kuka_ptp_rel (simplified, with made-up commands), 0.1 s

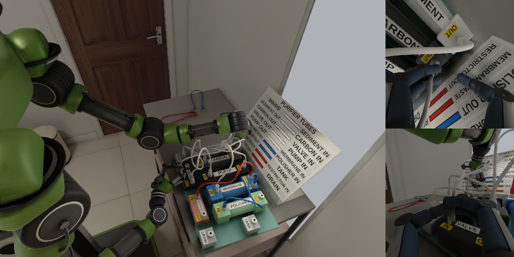R joints -27 -23 103 114 -44 -35, 441 39 965, 87 44 24, 44 -90 5, 0, tips 0 -7 125, 12 -2 125, -12 13 132. L joints -22 45 59 -37 -76 -125, 752 32 969, 11 5 -99, 83 54 12, 26, tips 0 20 129, 12 -23 135, -12 -23 135. Torso joints 627. Base. Camera 249 -514 1757, 30 65 -70, 91 -41 1

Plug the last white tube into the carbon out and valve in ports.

R: PTP_REL {A1 -0.09, A2 -0.07, A3 0.05, A4 0.08, A5 0.06, A6 -0.13}
L: PTP_REL {A1 -0.23, A2 -0.27, A3 1.16, A4 0.00, A5 -0.80, A6 -0.36}
L: GRIP(35.3)
L: SET_index({index_x 0.0, index_y 1.7, index_z -1.5})
